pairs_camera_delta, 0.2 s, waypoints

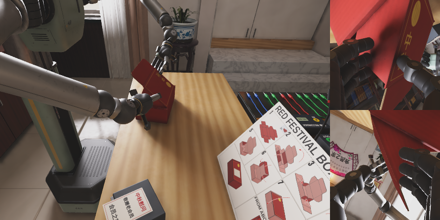R -60 -42 790, 27 -20 94, -87 37 33, 38, tips 0 -29 145, 23 27 147, 0 27 147, -23 27 146. L -35 -200 1024, -29 93 -21, 57 -1 -82, 33, tips 0 26 144, 23 -23 146, 0 -25 147, -23 -25 146. Base. Camera 586, 3 -81 -58

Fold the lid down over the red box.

R: position x=+40 y=+24 z=-5 rotation rx=-0.8 ry=-3.2 rz=+16.9 grip=+5 thumb thumb_x=+0 thumb_y=-2 thumb_z=+0 index index_x=+0 index_y=+2 index_z=+0 middle middle_x=+0 middle_y=+3 middle_z=+0 ring ring_x=+0 ring_y=+2 ring_z=+0 | L: position x=-1 y=+2 z=+3 rotation rx=+15.5 ry=+6.4 rz=+3.1 grip=+7 thumb thumb_x=+0 thumb_y=+5 thumb_z=+1 index index_x=+0 index_y=-4 index_z=+1 middle middle_x=+0 middle_y=-3 middle_z=+0 ring ring_x=+0 ring_y=-4 ring_z=+1 | base forward=+1 left=+0 turn_left=+0.0
